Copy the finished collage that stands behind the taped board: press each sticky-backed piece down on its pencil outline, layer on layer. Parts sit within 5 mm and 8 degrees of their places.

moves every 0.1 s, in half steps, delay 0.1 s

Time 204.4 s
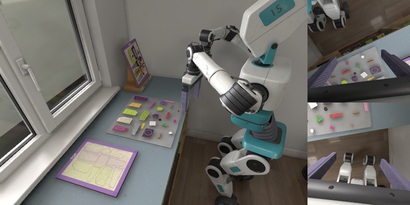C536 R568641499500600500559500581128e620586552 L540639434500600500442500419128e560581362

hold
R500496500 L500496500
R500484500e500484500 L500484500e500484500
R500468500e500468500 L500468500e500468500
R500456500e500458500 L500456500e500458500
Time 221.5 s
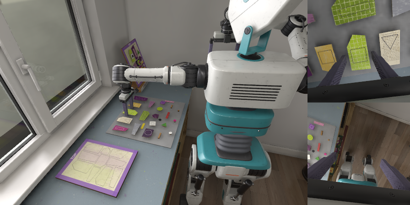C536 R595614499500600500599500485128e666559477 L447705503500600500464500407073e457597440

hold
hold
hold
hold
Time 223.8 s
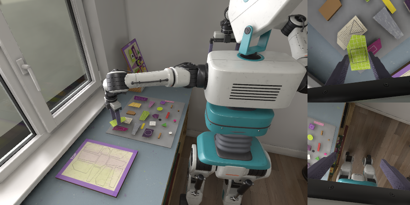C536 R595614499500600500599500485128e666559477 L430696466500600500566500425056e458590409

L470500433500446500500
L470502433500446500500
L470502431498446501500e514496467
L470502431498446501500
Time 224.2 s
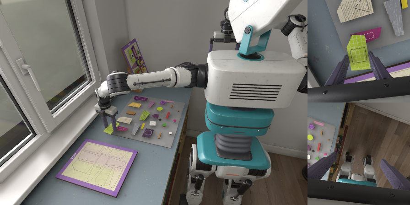C536 R595614499500600500599500485128e666559477 L423696450500600500591500459056e461587401

L470502433500446500500
L470502433500446500500
L470504433500446500500
L470504433499444502500
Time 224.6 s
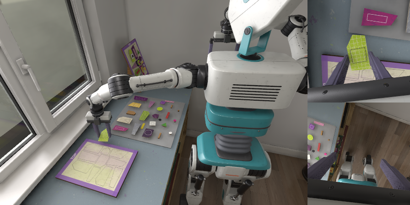C536 R595614499500600500599500485128e666559477 L417697435500600500600500500056e463587395

L470504433499444502500e508508481
L470504433500446500500e508514481
L470506433500446500500e506516485
L470506433499446502500
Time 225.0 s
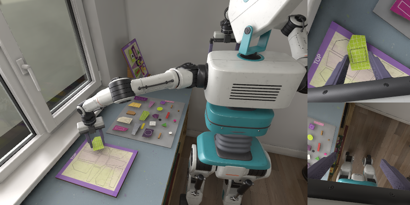C536 R595614499500600500599500485128e666559477 L410698420500600500591500542056e465589391

L470506431499446502500
L470506431500446500500
L470506433500446500500
L470506437498448501500
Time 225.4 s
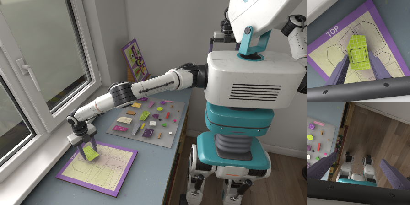C536 R595614499500600500599500485128e666559477 L403699405500600500565500576056e466593389

L475504443498454501500
L480504455500464500500
L486504469500474500500
L492502485
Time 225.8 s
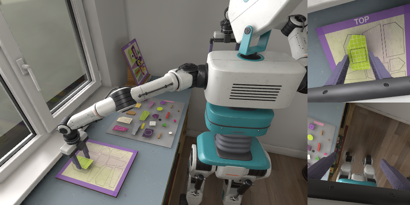C536 R595614499500600500599500485128e666559477 L398700393500600500537500593056e465599391

hold
hold
L499510498500500500500
L499518498e502526501
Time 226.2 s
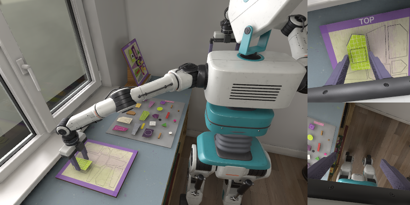C536 R595614499500600500599500485128e666559477 L397701392500600500534500594056e465600392

L498518499e502526501
L499514498e501518502
L500508500e502512501
L500504500500500500510e502510499
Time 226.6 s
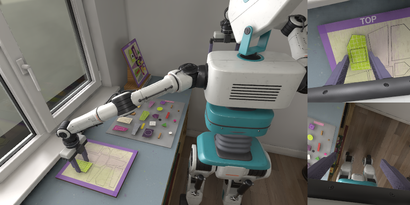C536 R595614499500600500599500485128e666559477 L397704392500600500534500594056e465605392

L500502500500498500505
hold
L500500500
hold
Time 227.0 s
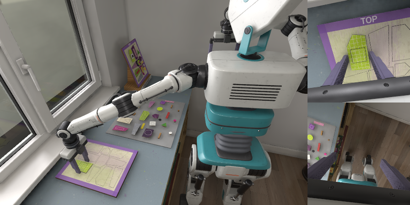C536 R595614499500600500599500485128e666559477 L397705391500600500533500594062e466606392

hold
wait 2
L500490500
L499482502
L493486502
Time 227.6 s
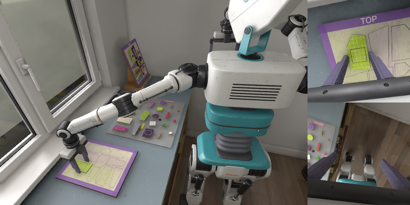C536 R595614499500600500599500485128e666559477 L397704392500600500533500594061e466606392

L486494504
L488498505
hold
hold
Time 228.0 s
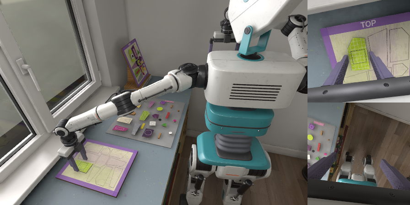C536 R595614499500600500599500485128e666559477 L395702392500600500533500594061e464606394

L500500500500500500460
L500502500500500500460
L500502500500502500460
L500500500500500500460
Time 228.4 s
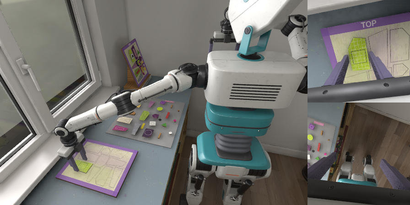C536 R595614499500600500599500485128e666559477 L395702392500600500533500594048e464606394

L500500500500500500474
hold
hold
hold
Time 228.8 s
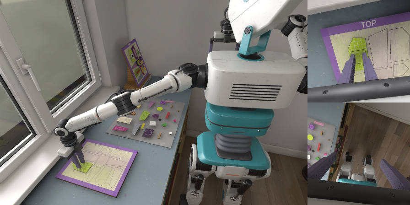C536 R595614499500600500599500485128e666559477 L395702392500600500534500594021e464606394

hold
hold
hold
L500504500
L500510500
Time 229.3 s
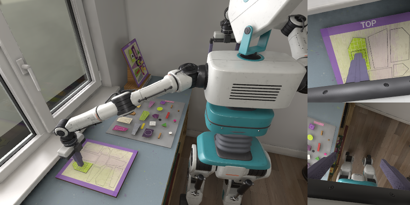C536 R595614499500600500599500485128e666559477 L395702392500600500534500594000e464606394

L500516500e501518504
L500518500e503522503
Le502516501
hold
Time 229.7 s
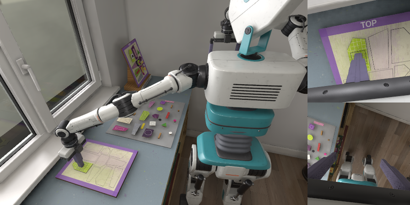C536 R596614499500600500599500485128e666559477 L395704392500600500534500594000e465609395

hold
hold
L500492500
L503472503500500500540
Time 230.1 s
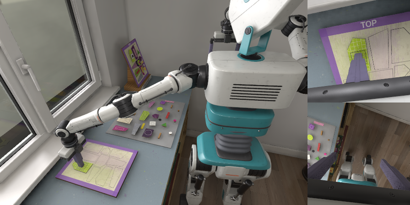C536 R595614499500600500599500485128e666559477 L395704392500600500534500594000e465610395

L513464512500500500540
L528468525500500500540
L549480546500500500540
L565490563500498500540
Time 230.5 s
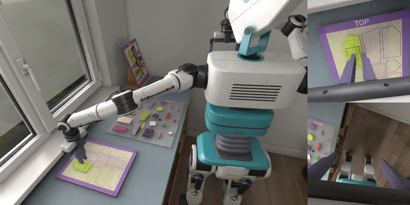C536 R595614499500600500599500485128e666559477 L399697397500600500534501594028e467601388

L575494572501500498522
L578496575502500499500
L578496575e511458491
L580496575e504466501
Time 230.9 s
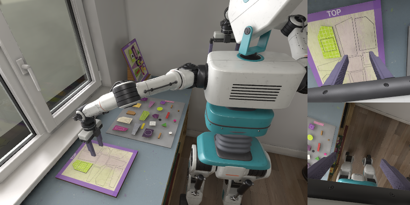C536 R595614499500600500599500485128e666559477 L416696412499600500533501594061e471588383

L578498575e500470508
L578500575e496474513
L578498577e489478524
L578500575e485484529
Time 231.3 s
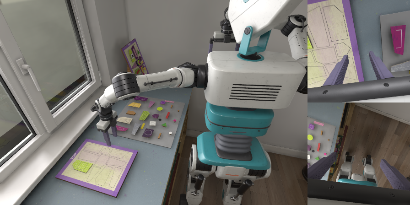C536 R595614499500600500599500485128e666559477 L433695429499600500534500594061e471580384

L576500574e482492532
L577500572e482496534
L577502572e478504539
L576504574e476512547
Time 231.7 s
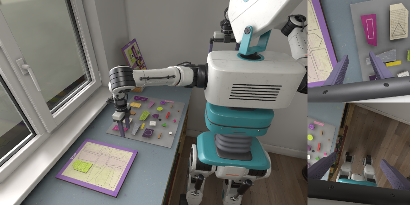C536 R595614499500600500599500485128e666559477 L451695446499600500534500594061e467577391

L576504574e474518553
L577504572e474524555
L576504574e473530563
L576506574e475534572
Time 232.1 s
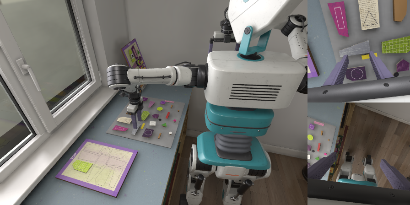C536 R595613499500600500599500485128e666559477 L468696462500600500534500594061e462581402

L576506574e478538575
L577506572
L574504569500498500500
L567504563
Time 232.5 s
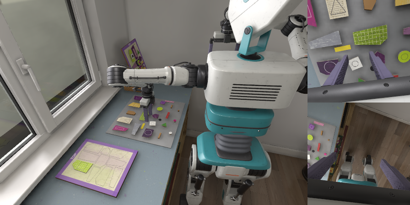C536 R595614499500600500599500485128e666559477 L485697478500600500533500594061e457589419

L550504550
L534504535
L518502518
hold
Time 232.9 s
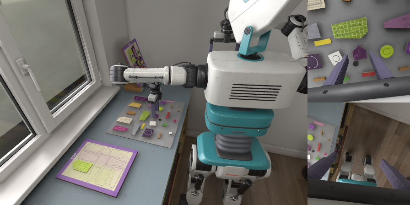C536 R595614499500600500599500485128e666559477 L495698488500600500533500594061e456594435

hold
hold
hold
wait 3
L500514500500502500500
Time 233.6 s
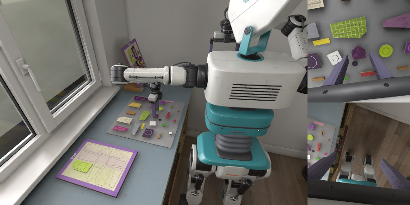C536 R595614499500600500599500485128e666559477 L495698488500600500533500594061e456595435

L498526499
L500526500500502500500
L500522500
L500516500
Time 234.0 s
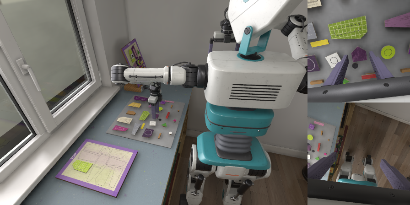C536 R595614499500600500599500485128e666559477 L495702488500600500534500594061e457596437

hold
L499502502
L499500502501500498479
hold
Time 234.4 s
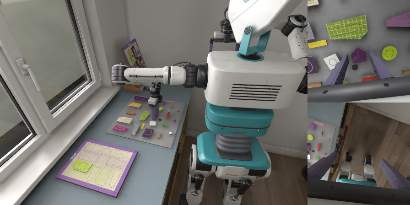C536 R595614499500600500599500485128e666559477 L495705488500600500534500594061e457596439

L500500500500500500500
hold
hold
hold
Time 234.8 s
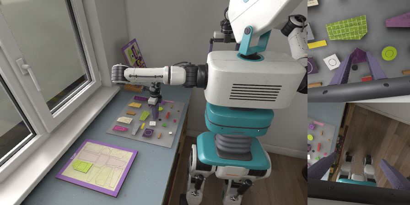C536 R595614499500600500599500485128e666559477 L495705488500600500534500594043e457596438

L502500501500500500495
hold
L500500500
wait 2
L500484500500500500506
L499468498500502500500
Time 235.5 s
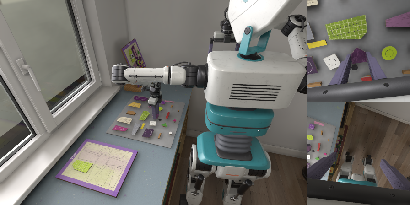C536 R595614499500600500599500485128e666559477 L495704488500600500534500594043e457596438

L487466486500510500500
L471472471500518500500
L449482452500530500500
L436490435500540500500e504466414
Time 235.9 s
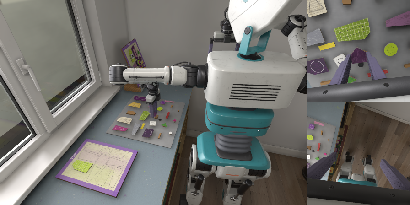C536 R595614499500600500599500485128e666559477 L490697484500600500544500590043e456593431

L428494425500544500500e512468408
L426496424500544500500
L422498423498546501500
L422500423498546501500
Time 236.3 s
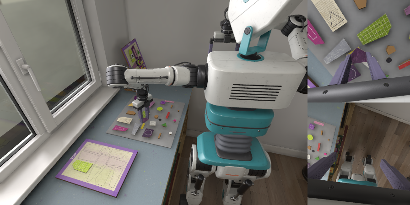C536 R595614499500600500599500485128e666559477 L476696470500600501568499574043e458584411

L424500424500546500500e526466439
L424500424500546500500e526474445
L424502424500546500500e523482457
L424504424499546502500e521488462
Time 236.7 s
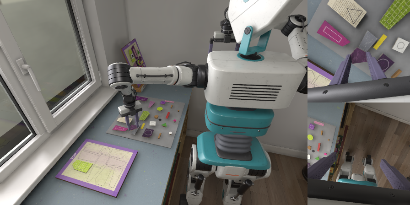C536 R595614499500600500599500485128e666559477 L459696452500600500589500546043e464577398

L424506424499548502500e518500466
L424506424500548500500e516510467
L424506424500548500500e513520468
L424508424500546500500e513526468
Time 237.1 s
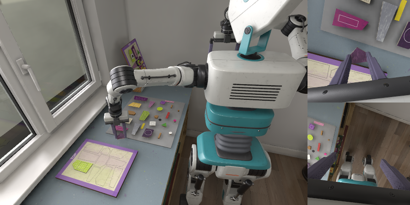C536 R595614499500600500599500485128e666559477 L440697433500600500600499508043e469576389

L428510427499544502500e510532474
L434510435499542502500e506534481
L450506450498534501500e503526488
L466504465498522501500
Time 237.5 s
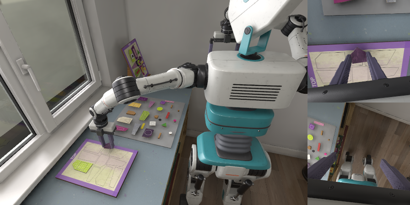C536 R595614499500600500599500485128e666559477 L425699418501600500597500476043e471583383

L482502482500512500500
L495500494500504500500
hold
hold
